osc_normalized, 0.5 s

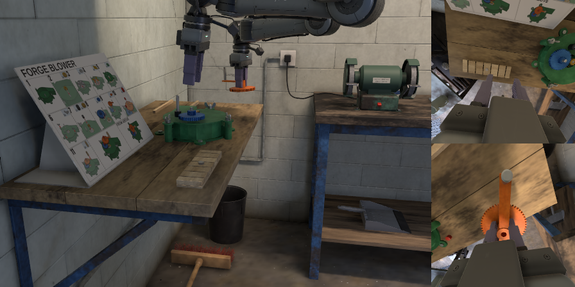R 301 -386 963, 0 -1 -100, -22 -98 1, 25. L 261 244 1070, 13 1 -99, 9 -100 0, 44. Base. Camera -130 1231 1217, 30 -91 -29, -95 -32 0

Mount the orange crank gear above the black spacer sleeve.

[-0.046, 0.611, 0.442, 0.017, -0.078, -0.462, 1.00, 0.000, 0.000, 0.000, 0.000, 0.000, 0.000, 0.06, 0.000, 0.000, 0.000]
